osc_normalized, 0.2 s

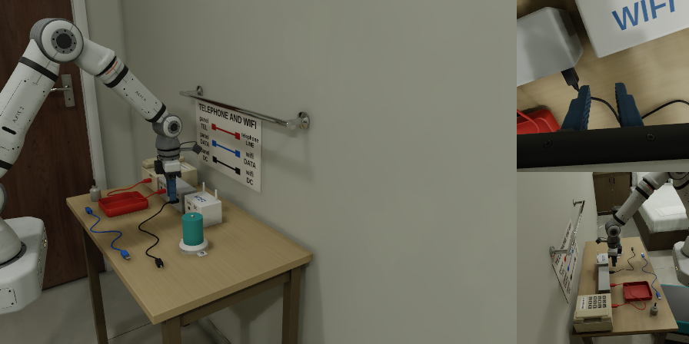R 537 178 84, 0 0 -100, -1 -100 0, 28. Base. Camera 327 -1073 598, 35 88 -33, 93 -37 1

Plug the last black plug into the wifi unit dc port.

[-0.080, -0.261, 0.007, -0.004, 0.006, -0.401, 0.49, 0.000, 0.000, 0.000]
